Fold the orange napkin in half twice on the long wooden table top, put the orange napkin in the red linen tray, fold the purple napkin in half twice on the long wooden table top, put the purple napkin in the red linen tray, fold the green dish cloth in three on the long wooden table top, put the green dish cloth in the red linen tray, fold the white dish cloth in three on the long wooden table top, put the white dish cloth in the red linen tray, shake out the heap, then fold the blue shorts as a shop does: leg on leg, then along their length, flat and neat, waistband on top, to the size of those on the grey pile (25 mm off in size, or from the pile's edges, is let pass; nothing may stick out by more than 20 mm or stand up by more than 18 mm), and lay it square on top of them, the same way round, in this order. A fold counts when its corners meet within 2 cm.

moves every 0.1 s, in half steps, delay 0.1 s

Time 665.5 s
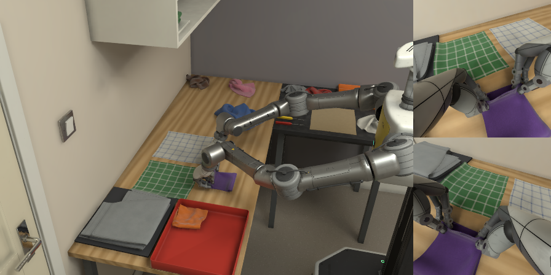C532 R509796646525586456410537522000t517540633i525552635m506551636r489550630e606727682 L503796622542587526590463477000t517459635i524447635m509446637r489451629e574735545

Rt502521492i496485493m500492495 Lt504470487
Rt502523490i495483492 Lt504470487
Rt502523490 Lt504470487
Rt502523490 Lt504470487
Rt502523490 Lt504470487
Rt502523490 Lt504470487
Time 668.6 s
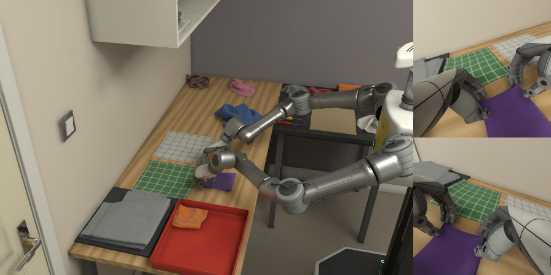C532 R506796647498593464403507524028t515529634i525572635m506572635r489573632e614732694 L500796622516593533597492476028t515471635i525428635m506427636r489428632e576743532

hold
hold
hold
R500498502500500502500 L498496500500500502500
R496498502500500506500 L494496500502500506500
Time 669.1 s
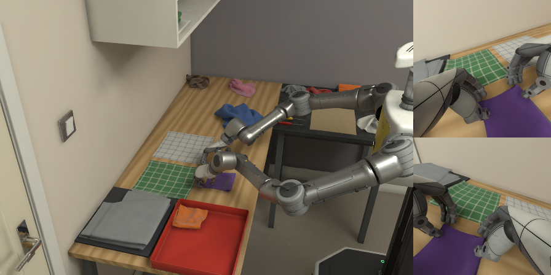C532 R505796647497593464403506524028t515529634i525572635m506572635r489573632e614732694 L499796622515593533597493476028t515471635i525428635m506427636r489428632e577743532

R492498502502500508500 L492498502502500510500
R488498502504500510500 L490500502502500512500
R486498504504500514500 L486498504504500512500
R488496504502500514500 L486496504504500512500
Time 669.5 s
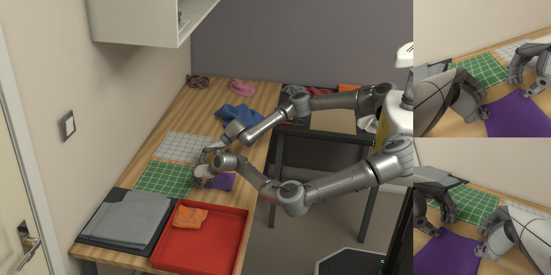C532 R502796648490593466403499524028t515529634i525572635m506572635r489573632e614735693 L496796623508593535597501475028t515471635i525428635m506427636r489428632e577745533

R488482504502500510500 L488484504502500508500
R488470502 L490470504
R492464502502498500500 L492464502498502502500
R498466502504494498500 L496466498496506502500
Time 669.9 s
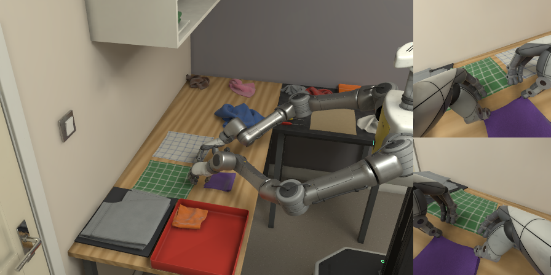C532 R499791649487593467403495524028t515529634i525572635m506572635r489573632e613733693 L493791624504594535597505475028t515471635i525428635m506427636r489428632e577743533

R502470504506490498500 L500468496494508502500
R506472506508490498500e486466500 L502472494492510500500
R506472508508488496500 L504474490490512500500
R508474508508488496500 L504476486490512502500e488466496
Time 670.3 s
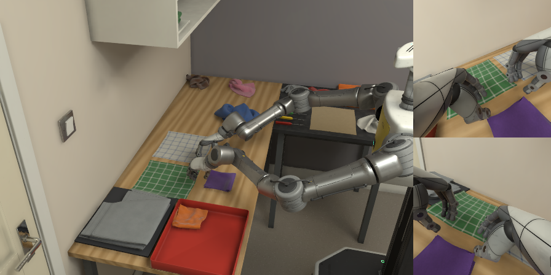C532 R500786650491595471401496516028t515529634i525572635m506572635r489573632e612726695 L493786623506595529595504468028t515471635i525428635m506427636r489428632e574738532

R512478510510488496500 L504478482490512502500e488470496
R514480512510488496500 L504478478492512500500
R516482516508488496500 L508482476492512500500
R520484518508488496500 L508484472490512500500
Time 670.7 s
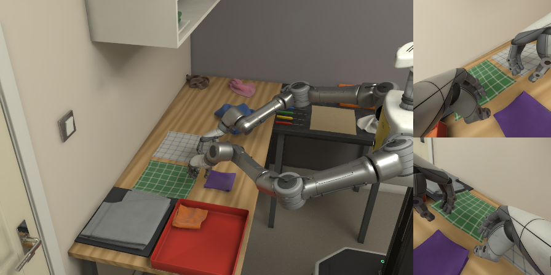C532 R502782653496597477400498507028t515529634i525572635m506572635r489573632e612721697 L494782618507597522591503459028t515471635i525428635m506427636r489428632e573733529

R522488516508488498500 L510488472490512500500
R522492516508490498500 L512490474492510500500
R520494514506494498500 L510494478494508500500
R516496508504496498500 L508496484496506500500
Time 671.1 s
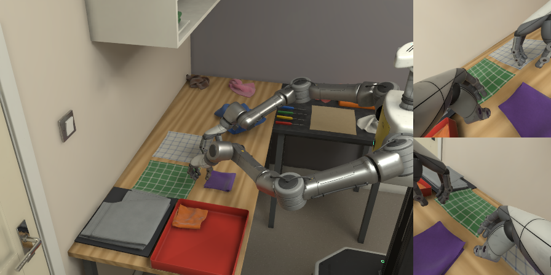C532 R506780657499598482400499500028t515529634i525572635m506572635r489573632e614718701 L495781612508598516588500452028t515471635i525428635m506427636r489428632e572730524

R510498504502496498500 L506498490
hold
hold
hold
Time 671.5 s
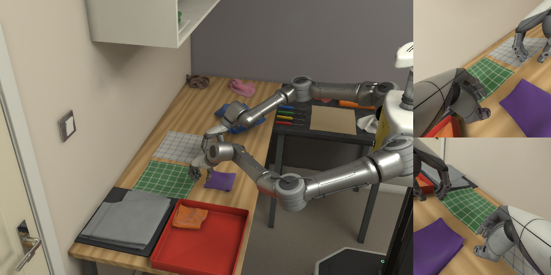C532 R507780657500598483400500498028t515529634i525572635m506572635r489573632e614717702 L496781611509598515587500451028t515471635i525428635m506427636r489428632e572730523

hold
hold
L504496500
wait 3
R508496510 L508498506498498502500t500502500i500497500m500498500r500497500
R514494520502498502500 L514498514498496502500t499506500i500494500m500494500r500493500
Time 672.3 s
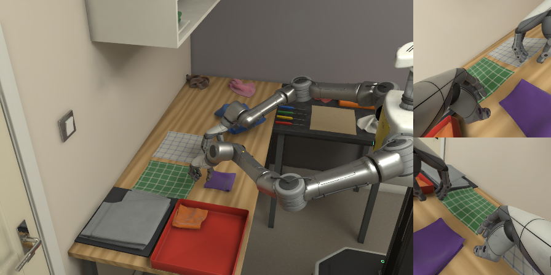C532 R507780658500599483400500498028t515529634i525572635m506572635r489573632e615717703 L496780611508599515588500452028t515472635i525427635m506427636r489427632e572730523

R520494532504496502500 L522500524496494502500t499507500i500493500m500493500r500493500
R526492540504496502500 L524500530494492502500
R532490546506496502500 L528502534494490502500
R536490548506496502500 L530502534494488504500
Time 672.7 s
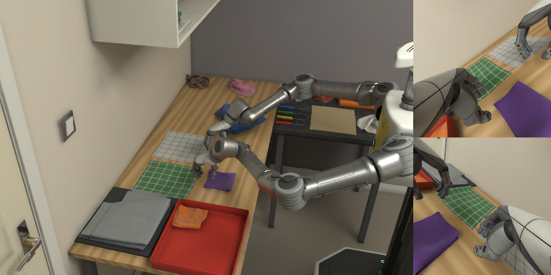C532 R512779666499599486400498495028t515529634i525572635m506572635r489573632e620716710 L501781617506599512590500457042t514478635i525421635m506420636r489420632e572732527

R538492544506494502500e530486536 L530506532492488504500
R540494540506494502500 L528506532492488504500
R542494534506494502500 L528508532492488502500e500502538
R544498530506494502500 L526510528492488502500
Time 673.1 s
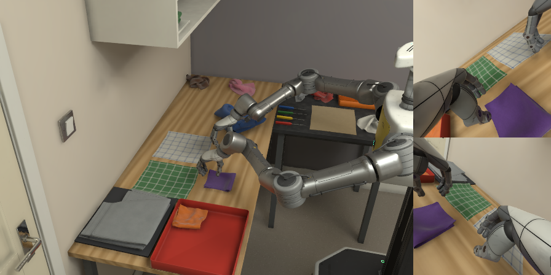C532 R520778675497600491400496491028t515529634i525572635m506572635r489573632e628714719 L506783624503600507594500466042t514478635i525420635m506420636r489420632e573733533

R544498524506492502500 L526512528492490504500
R546498518504488502500 L526516526494490504500
R550498514504484502500 L526522526496492502500
R554498514504482504500 L524528522496494502500
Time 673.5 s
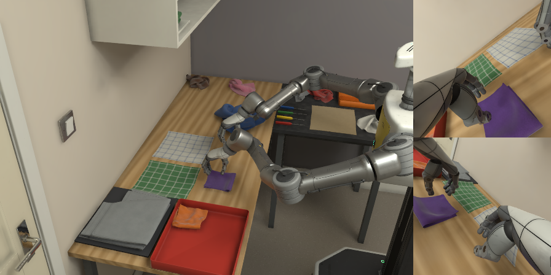C532 R530778680495600494402494483028t515529634i525572635m506572635r489573632e636712726 L511786630500600502596500473042t514478635i525420635m506420636r489420632e574736540

R558500512504482504500 L518534516496494502500
R560498508502482504500 L512536510498496502500
R558498502502484502500 L506534502
R552498498502486502500e534488520 L504532498
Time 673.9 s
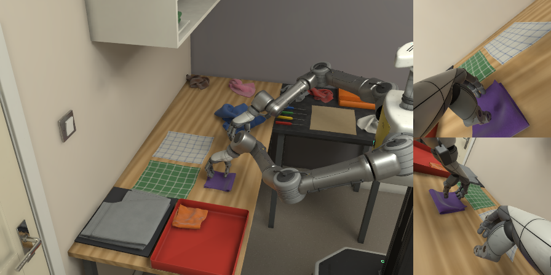C532 R542778682492600496405492470028t515529634i525572635m506572635r489573632e647711733 L514794633499600500597501475042t514478635i525420635m506420636r489420632e576740544

R542498496502490502500e524488514 L502524496
R532500496502492500500 L500518496
R518500496 L502510498
R506498498500498500500
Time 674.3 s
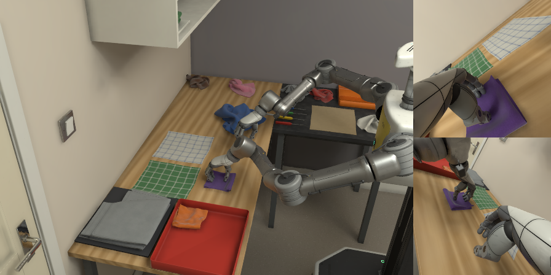C532 R548778682492600497407491465028t515529634i525572635m506572635r489573632e651709735 L514798632499600500597501475042t514479635i525421635m506420635r489420632e577742544

Lt500499499
hold
Lm501500500
hold
R500498496 L502500498500500500500
hold
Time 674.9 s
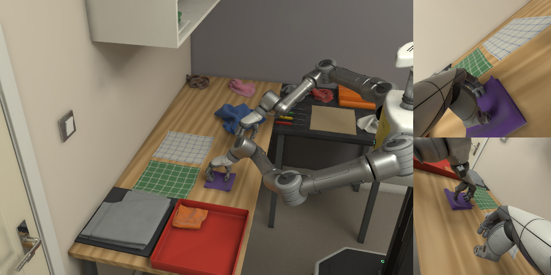C532 R548778682492600497407491464028t515529634i525572635m506572635r489573632e651709735 L514798632499600500597501476041t514478634i525421635m507420635r489420632e577743544

hold
Li501499500
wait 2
L508500498t500500501
L516500496i500499500m499500500
L526500492
